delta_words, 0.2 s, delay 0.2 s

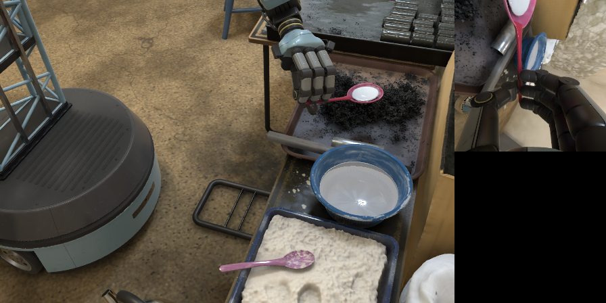R 151 727 863, 22 42 -88, 29 -89 -35, 0, tips 0 -27 177, 30 -10 160, 0 -9 160, -30 -9 160. Camera 1294, -5 71 70, 100 7 0

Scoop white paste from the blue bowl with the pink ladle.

R right 8 down 16 away 86 tipaway 5 cw 9 tipleft 2t500513496i500495496m500495496r500495496
